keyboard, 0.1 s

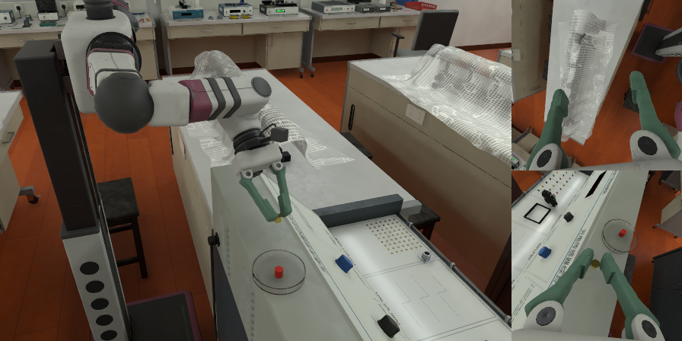R 45 425 565, 37 64 -67, -88 1 -48, 13. L -273 141 1348, 38 93 3, -60 26 -76, 100. Camera 478, 1 52 86, 100 -1 0

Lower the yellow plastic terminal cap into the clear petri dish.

R> a1 r1 s19 e4 x3
